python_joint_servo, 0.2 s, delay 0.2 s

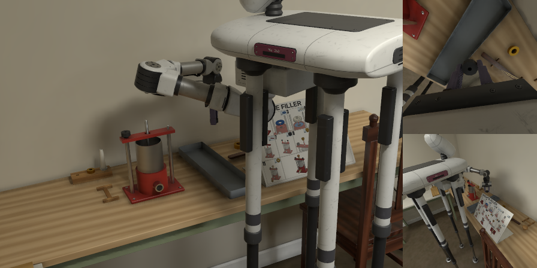R joints -52 108 86 134 74 81 -118, 564 -101 205, 0 0 -100, 59 -81 0, 33. Torso joints 663. Base. Camera -789 1124 894, 70 -60 -38, -66 -75 -5
arm.servo_j([-0.905, 1.879, 1.493, 2.340, 1.293, 1.411, -2.058])
arm.gripper.move(0.033)
torso.move(0.663)
base.move(0.000, 0.000, 0.000)

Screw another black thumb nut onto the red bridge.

arm.servo_j([-1.268, 1.914, 1.356, 2.352, 1.175, 1.475, -2.338])
arm.gripper.move(0.022)
